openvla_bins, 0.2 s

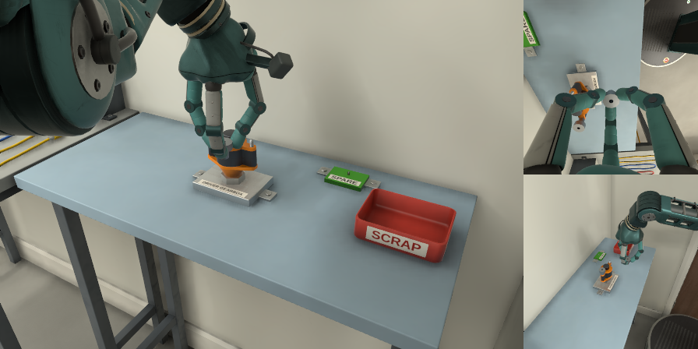R -52 -45 585, 0 86 52, -91 22 -36, 19, tips 0 -18 152, 16 9 152, -15 9 152. Base. Camera 393, -1 -85 -52

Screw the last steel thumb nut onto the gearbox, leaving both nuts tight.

140 113 145 127 67 92 7 128 128 128 128 128 128 128 128 128 128 128 128
